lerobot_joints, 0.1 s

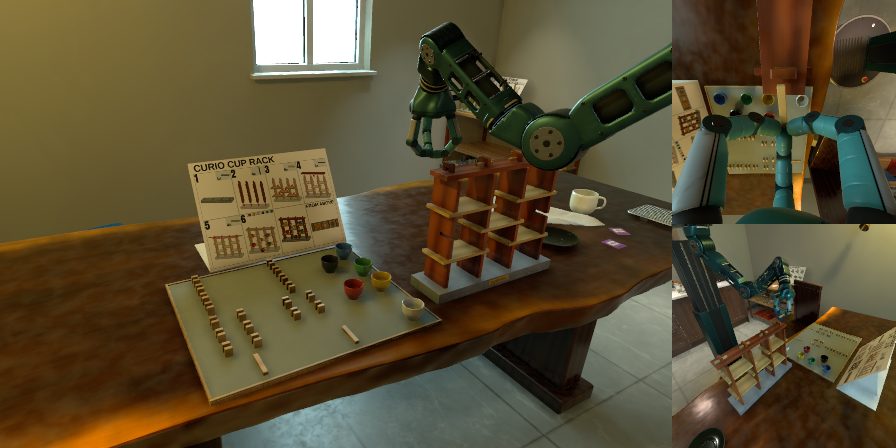R joints -11 41 87 -32 -98 -146, 604 32 354, -1 -7 -100, -80 60 -3, 3, tips 0 -13 137, 11 6 137, -4 2 134. Torso joints 826. Base. Camera -46 772 605, 74 -55 -39, -59 -80 2
{"j1.pos": -11.0, "j2.pos": 41.4, "j3.pos": 86.8, "j4.pos": -32.3, "j5.pos": -97.9, "j6.pos": -146.5, "grip.pos": 2, "thumb_x.pos": 0.0, "thumb_y.pos": -12.7, "thumb_z.pos": 136.8, "index_x.pos": 11.1, "index_y.pos": 6.4, "index_z.pos": 137.1, "middle_x.pos": -3.8, "middle_y.pos": 2.2, "middle_z.pos": 134.3, "t1.pos": 826.1, "forward.pos": 0.0, "left.pos": 0.0, "turn_left.pos": 0.0}

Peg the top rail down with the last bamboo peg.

{"j1.pos": -9.8, "j2.pos": 41.2, "j3.pos": 87.5, "j4.pos": -30.1, "j5.pos": -98.5, "j6.pos": -144.5, "grip.pos": 0, "thumb_x.pos": 0.0, "thumb_y.pos": -9.1, "thumb_z.pos": 134.6, "index_x.pos": 6.1, "index_y.pos": 3.4, "index_z.pos": 134.1, "middle_x.pos": -4.9, "middle_y.pos": 2.2, "middle_z.pos": 134.3, "t1.pos": 826.1, "forward.pos": 0.0, "left.pos": 0.0, "turn_left.pos": 0.0}
